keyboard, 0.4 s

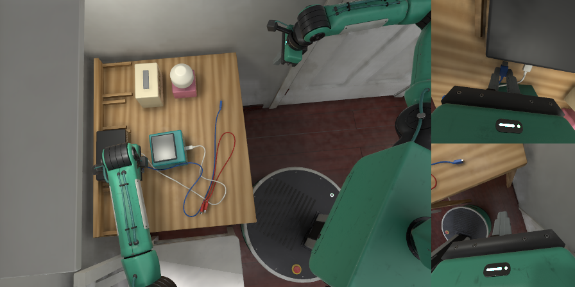R 207 849 476, -25 97 2, 8 0 100, 0. L -260 935 124, -1 100 1, -10 -1 99, 16. Base. Camera 977, 0 98 22, 100 0 0

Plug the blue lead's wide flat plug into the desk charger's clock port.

L> a12 s6 x7
